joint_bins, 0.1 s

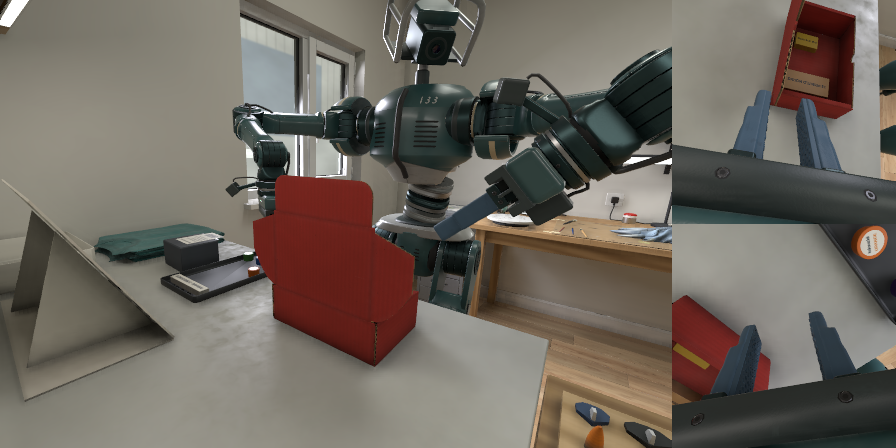R joints 93 41 -110 108 -94 72 -83, 428 -166 916, 0 0 -100, -51 -86 0, 43. L joints 93 60 -101 76 144 -73 -84, 513 266 1045, 0 -77 -64, -100 -2 2, 24. Torso joints 438. Base. Camera 894 382 1127, -77 -60 -22, -62 79 2

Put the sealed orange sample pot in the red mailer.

127 144 126 132 125 127 136 99 128 128 128 128 128 128 128 55 128 128 128 128
